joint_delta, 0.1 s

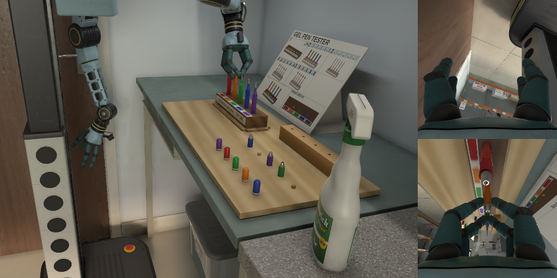R joints 77 11 -95 74 69 -102 64, 492 -94 1059, 0 -42 -91, 100 1 0, 9, tips 18 -12 131, 19 13 131, -19 5 130, -19 -6 130. L joints -13 22 -51 45 -147 49 -46, -20 284 642, -51 8 -86, 27 -93 -25, 112, tips 19 66 131, 19 -66 131, -19 -66 131, -19 66 131. Torso joints 898. Base. Camera 15 -1149 1323, 32 86 -40, 94 -32 5

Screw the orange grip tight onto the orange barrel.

R485473532411549469647491t500509496i500486494m500488494r500511494 L501499500499501500499500r500500500 B500500500
